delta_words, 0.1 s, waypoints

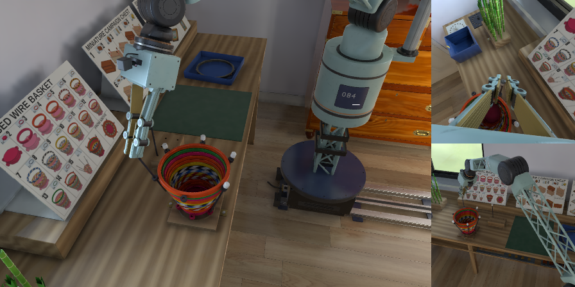R -201 557 620, -24 88 -41, -68 15 72, 13. Base. Camera 859, 0 66 75, 100 0 0

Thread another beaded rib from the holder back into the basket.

R right 11 down 29 away 4 tipaway 0 close 13 B500500500
